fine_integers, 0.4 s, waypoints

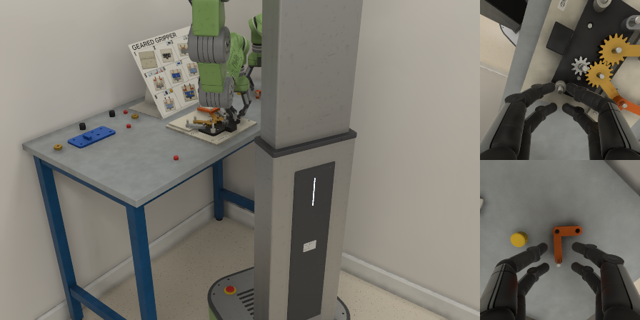R 558 -215 46, 0 0 -100, -47 -88 0, 37, tips 18 -26 147, 18 27 147, -18 26 147, -18 -26 147. L 353 -11 42, 0 0 -100, 66 75 0, 15, tips 19 16 146, 18 -15 146, -18 -12 146, -18 12 145. Base. Camera -1185 742 776, 79 -39 -48, -45 -89 -1
55800,-21490,4588,-30446,7616,-56,3653,1847,-2600,14711,1842,2653,14680,-1842,2623,14683,-1842,-2617,14664,35297,-1099,4178,-11122,-29363,-2,1452,1851,1566,14639,1842,-1486,14616,-1842,-1179,14571,-1842,1152,14512,0,0,0

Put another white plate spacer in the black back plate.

55799,-21508,4585,-30460,7619,-63,3646,1847,-2609,14709,1842,2623,14674,-1842,2632,14678,-1842,-2603,14657,35201,-1133,3172,-11133,-29381,15,31,1851,1302,14551,1992,-1210,14527,-1842,-1142,14498,-1842,1123,14500,13,20,3
